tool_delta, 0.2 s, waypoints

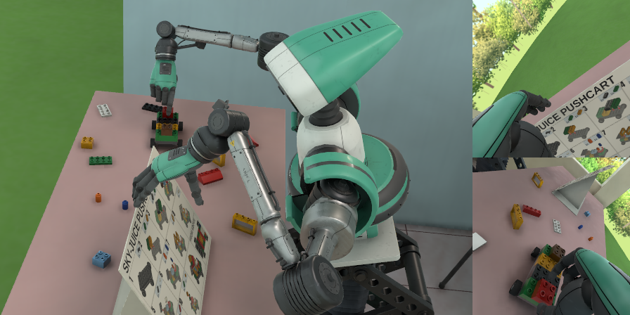R -106 1169 1946, 0 100 0, 3 0 -100, 25, tips 15 20 124, 16 75 125, 7 44 66, -10 42 57, -22 41 52. L -57 929 1197, 0 100 0, 100 0 -4, 96, tips 15 12 123, 21 -106 124, 4 -106 125, -12 -107 122, -28 -104 102. Base. Camera 1251, 5 57 82, 100 -8 0

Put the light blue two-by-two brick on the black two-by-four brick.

R500505480499500499503t501498500i500502500m500500507r500499504l500499504 L500500500 B500500500
